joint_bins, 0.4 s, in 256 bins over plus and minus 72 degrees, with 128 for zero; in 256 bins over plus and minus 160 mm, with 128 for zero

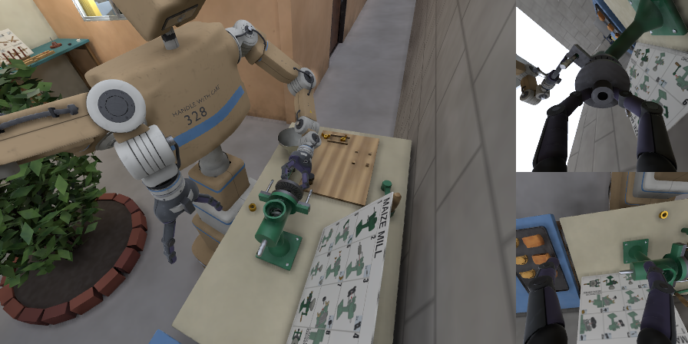R joints 134 48 -114 121 -84 28 69, 329 -319 298, 0 0 -100, 0 100 0, 126, tips 0 -74 146, 0 74 147. L joints 40 33 -85 87 10 30 1, 387 -13 165, 24 -97 8, 70 11 -71, 24, tips 0 22 146, 0 -19 146. Torso joints 512. Base. Camera 656 -426 754, -48 50 -72, 81 58 -14

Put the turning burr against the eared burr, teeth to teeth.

128 128 128 128 128 128 128 255 128 128 128 128 128 128 129 123 128 125 127 126 128 19 128 128 128 128 128 128 128 128 128 128
